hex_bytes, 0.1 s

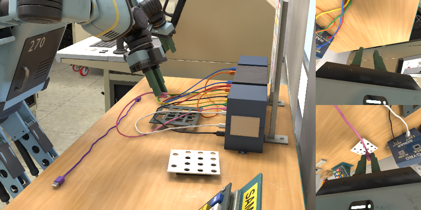R 8 348 1126, 39 87 -31, 63 0 78, 15. L 52 351 1736, 38 87 33, -65 0 76, 31. Base. Camera 528, 0 33 94, 100 0 0

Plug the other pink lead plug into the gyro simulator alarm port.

7C78E085F784800741FFF800800800800800800B8E800800800
